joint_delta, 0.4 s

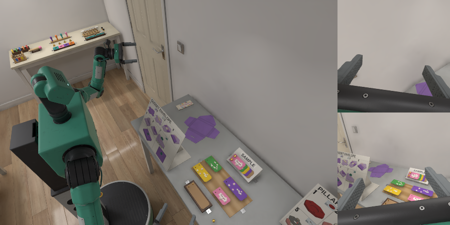R joints -15 30 65 117 116 -85 126, 366 -522 378, 76 64 -7, 64 -76 11, 110. L joints 27 51 23 136 -117 72 -8, 509 370 587, 95 -31 -7, -31 -85 -43, 110. Torso joints 725. Base. Camera 270 -805 1234, 23 66 -71, 91 -41 -8

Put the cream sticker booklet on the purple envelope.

R501501497499498502501500 L501500496497498498499500 B546507517
